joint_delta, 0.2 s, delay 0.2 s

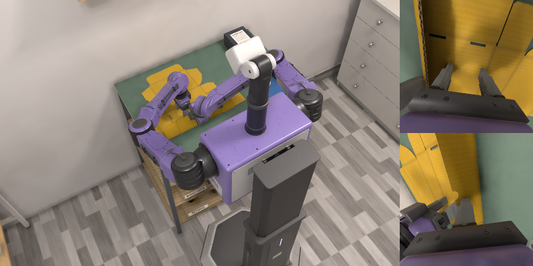R joints 80 19 77 109 -105 -97 38, 468 11 51, 50 0 -87, -87 1 -50, 0. L joints 75 14 89 69 -73 -97 -5, 552 30 15, 0 0 -100, 100 -1 0, 60. Torso joints 743. Base. Camera -556 495 1475, 53 -26 -81, -51 -86 -6

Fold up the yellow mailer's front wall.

R488496498467484526472500 L488495497487489514488502 T498 B500500500
